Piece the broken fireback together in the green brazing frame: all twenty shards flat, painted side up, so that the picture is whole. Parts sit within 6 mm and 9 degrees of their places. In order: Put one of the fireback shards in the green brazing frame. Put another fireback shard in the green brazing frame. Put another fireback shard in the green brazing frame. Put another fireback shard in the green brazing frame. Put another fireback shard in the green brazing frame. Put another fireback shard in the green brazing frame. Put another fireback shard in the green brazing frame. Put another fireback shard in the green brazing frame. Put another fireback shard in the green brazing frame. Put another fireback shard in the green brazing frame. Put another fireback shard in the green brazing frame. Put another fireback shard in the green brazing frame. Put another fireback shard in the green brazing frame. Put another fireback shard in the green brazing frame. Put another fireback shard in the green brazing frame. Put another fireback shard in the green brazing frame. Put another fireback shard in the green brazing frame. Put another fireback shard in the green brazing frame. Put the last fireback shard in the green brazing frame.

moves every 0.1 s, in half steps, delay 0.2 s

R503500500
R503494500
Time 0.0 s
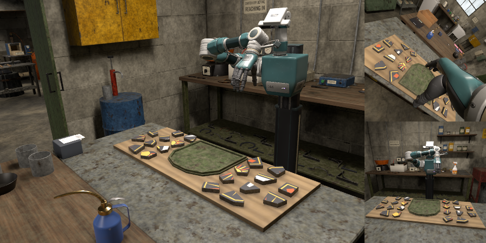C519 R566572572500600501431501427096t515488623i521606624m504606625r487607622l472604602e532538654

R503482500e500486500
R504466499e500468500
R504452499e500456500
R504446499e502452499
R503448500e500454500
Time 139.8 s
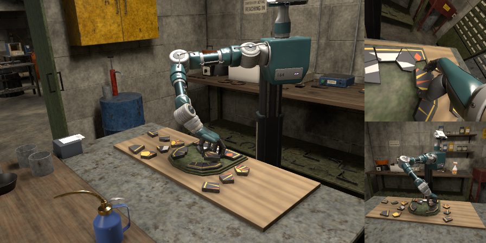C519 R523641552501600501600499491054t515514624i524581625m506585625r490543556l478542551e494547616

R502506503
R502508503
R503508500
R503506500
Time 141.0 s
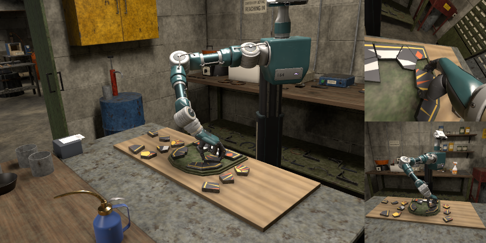C519 R523644552501600501600499491054t514514624i524581625m506585625r490543556l478542551e494549615

R502498503
R502500503
hold
hold
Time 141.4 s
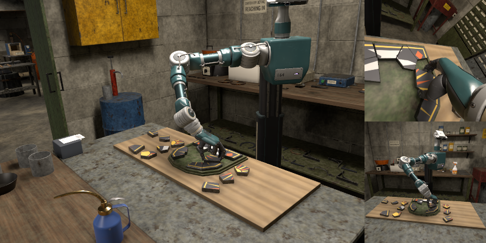C519 R523644552501600501600499491054t514514624i524581625m506585625r490543556l478542551e494549615

hold
R502498503
R502502503498502501500
R502504503498504501500
R502504503
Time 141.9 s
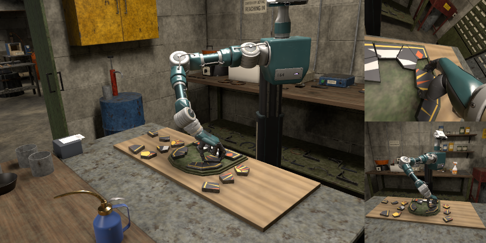C519 R522645552501600501600499491054t514514624i524581625m506585625r490543556l478542551e494549615

R502504503500504500500
R504504502
R503502500
Rt505538489i498481497
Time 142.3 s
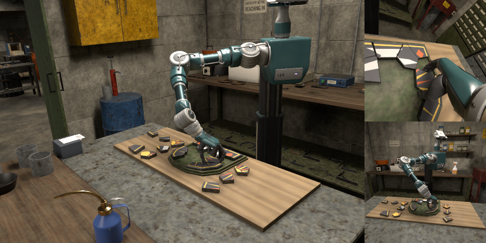C519 R522647552500600501599500489054t514514624i524581625m506585625r490543556l478542551e494549614

hold
hold
R502498503t502520497i499490499m500490499
Rt499500500i501500500m501500500
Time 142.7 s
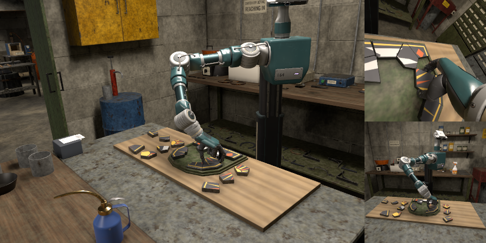C519 R522647552500600501599500488054t515514624i523581625m506585625r490543556l478542551e494549614

Rt499499500i500501500m500501500
Rt499499500i500502500m500502500
R501498502t500499500i500502500m500502500
Rt500499500i500503500m500503500
Rt500490499i500508500m500508500r500498504l500499503
Rt500487500i500512500m500513500
Rt500484500i500516500m500516500r500498507l501498506
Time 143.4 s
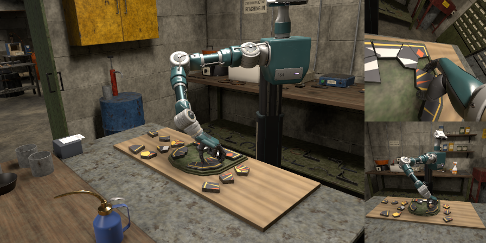C519 R522647552500600501599500488061t515510625i524584625m507588626r490543556l478542551e494549614

Rt501485499i500515499l500499503
Rt501490498l500500503
Rr500500502l500500502
Rr500500502
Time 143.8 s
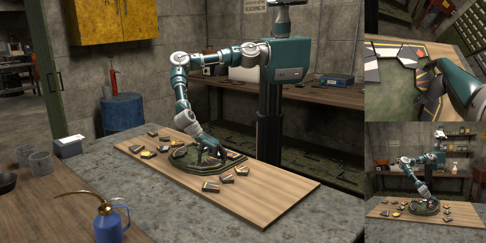C519 R522647552500600501599500488096t515493624i524603625m507604626r490541562l478540556e494549614

Rr500500502
Rr500500502l500500501
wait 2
Rl501499501
hold
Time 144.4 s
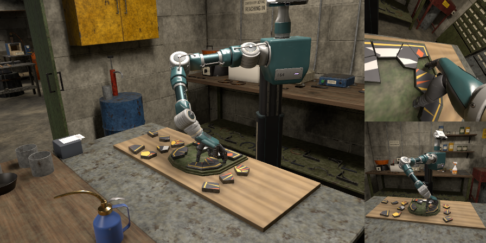C519 R522647552500600501599500488096t516488623i524604625m507606626r490541566l479539559e494549614

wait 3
R502496503
R502490503
R502476499
R501460492
R498452470
R496458439
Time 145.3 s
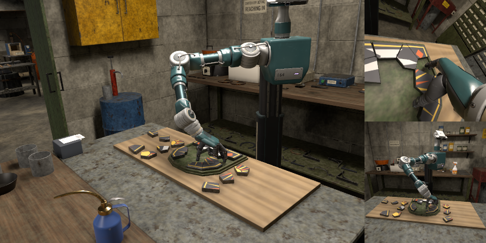C519 R523646552500600501599500489096t516488623i524604625m507606626r490540566l479539560e494549615

R493472411
R493486400500502500500
R493494397
R493498400500502500500
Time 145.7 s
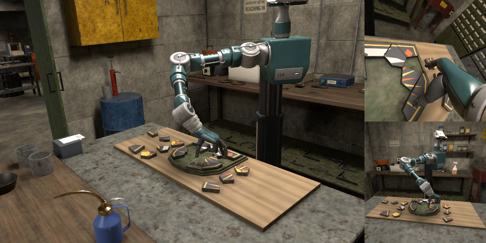C519 R521638541500600501599500489096t516488623i524604625m507606626r490540566l479539560e494551610

R493500400
R493504400
R494510406498502501500
R494518419
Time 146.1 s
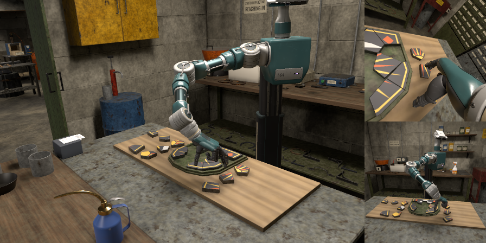C519 R519637520501600501599499488096t516488623i524604625m507606626r490540566l479539560e500559594

R495522442
R500522468
R500516490
R501508502
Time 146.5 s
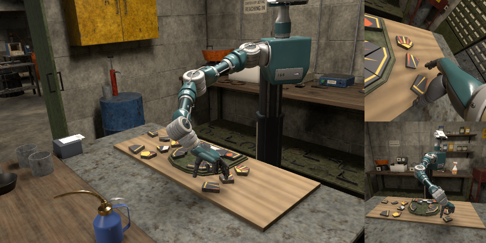C519 R517640504501600501599499487096t516488623i524604625m507606626r490540566l479539560e511566576

hold
hold
hold
hold
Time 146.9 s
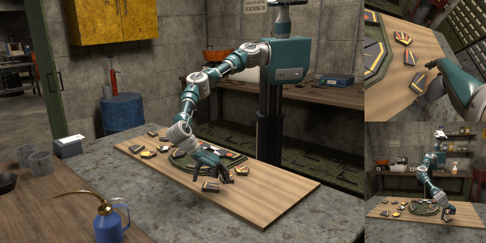C519 R517643501500600500599500487096t516488623i524604625m507606626r490540566l479539560e513568574

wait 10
R502510503501500502500t499510502i500497501m500497500
R502520503t499515502i500491501m500492500
R504528502t500517501i500489500m500489499
R501526502t500512500m500489500
R502516503t500511500i500497498m500488500
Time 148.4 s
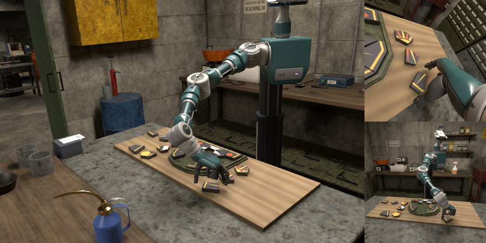C519 R517644501500600501599500487096t515492624i523602625m507604626r490541566l479539560e514569573

Rt500513500i500494499m500488500
Rt500516500i500489500m500488500
Rt500501500i500488500m500496500
Ri500501500m500499500
